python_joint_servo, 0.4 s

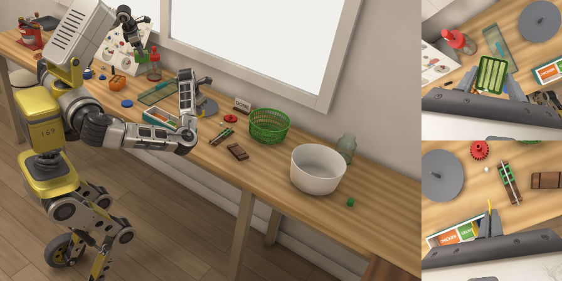R joints 71 23 -57 91 -127 100 48, 548 -95 132, 37 4 -93, 11 -99 0, 2. L joints 80 57 -49 99 -108 105 9, 507 331 245, 40 3 -91, -37 -91 -19, 59. Torso joints 344. Base. Camera -325 -1254 1081, 51 62 -60, 81 -59 8
right.servo_j([1.232, 0.394, -1.001, 1.590, -2.215, 1.746, 0.831])
right.gripper.move(0.002)
left.servo_j([1.393, 0.996, -0.854, 1.728, -1.881, 1.827, 0.151])
left.gripper.move(0.059)
torso.move(0.344)
base.move(0.000, 0.000, 0.000)

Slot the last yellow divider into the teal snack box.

right.servo_j([1.249, 0.232, -1.111, 1.655, -2.214, 1.763, 0.972])
right.gripper.move(0.000)
left.servo_j([1.391, 0.997, -0.854, 1.730, -1.881, 1.825, 0.151])
left.gripper.move(0.056)
torso.move(0.345)
